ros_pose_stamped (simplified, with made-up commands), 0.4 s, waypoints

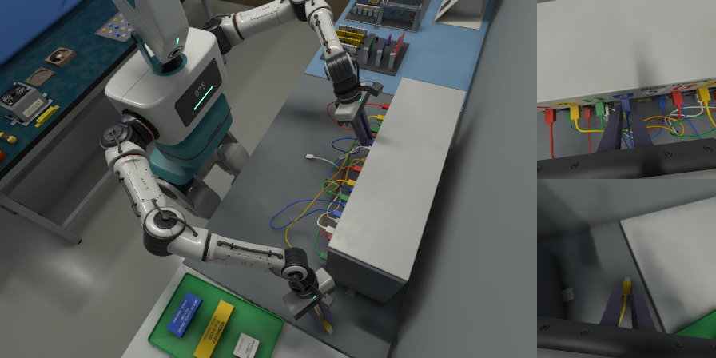R 693 -369 17, 40 -21 -89, -47 -88 0, 16. L 613 138 184, 40 0 -92, 0 -100 0, 16. Base. Camera 712 -481 968, -33 41 -85, 88 46 -13
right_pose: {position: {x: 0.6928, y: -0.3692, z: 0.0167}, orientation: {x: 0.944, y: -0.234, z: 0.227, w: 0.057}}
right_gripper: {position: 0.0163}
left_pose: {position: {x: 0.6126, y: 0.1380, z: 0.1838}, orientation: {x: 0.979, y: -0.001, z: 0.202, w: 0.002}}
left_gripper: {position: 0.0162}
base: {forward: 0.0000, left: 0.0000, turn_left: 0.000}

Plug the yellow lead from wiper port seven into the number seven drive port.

right_pose: {position: {x: 0.6713, y: -0.3656, z: 0.0600}, orientation: {x: 0.945, y: -0.229, z: 0.227, w: 0.056}}
right_gripper: {position: 0.0000}
left_pose: {position: {x: 0.6124, y: 0.1381, z: 0.1830}, orientation: {x: 0.980, y: -0.002, z: 0.199, w: -0.002}}
left_gripper: {position: 0.0302}
